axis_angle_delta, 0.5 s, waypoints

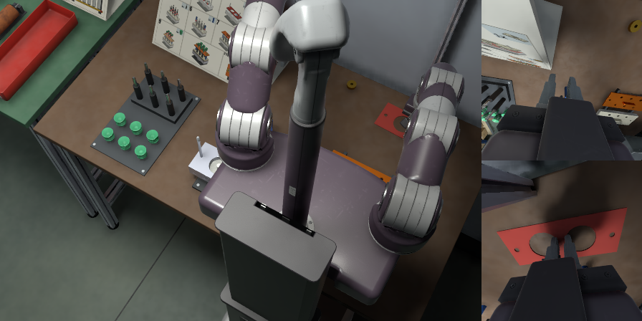R 536 -104 12, 0 0 -100, -6 -100 0, 13. L 451 316 173, 0 0 -100, 1 -100 0, 25. Base. Camera -489 -173 1573, 38 26 -89, 52 -86 -3

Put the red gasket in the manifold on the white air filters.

right position: -0.2 0.0 1.9; rotation: -0.66 0.75 0.04 0.3; gripper: 0.4
left position: 0.0 0.0 0.0
base: 0.0 0.0 0.0
